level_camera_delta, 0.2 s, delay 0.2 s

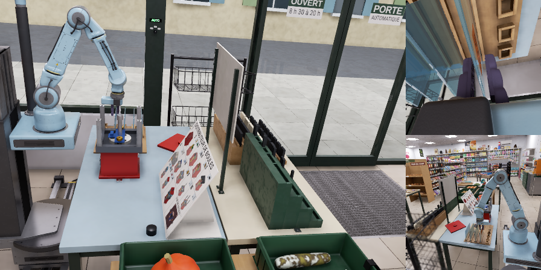R -387 712 1727, -3 100 -1, -99 -4 -17, 16. Base. Camera 1625, 4 42 91, 100 -9 0

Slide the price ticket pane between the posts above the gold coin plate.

R498506499500500500500 B500500500
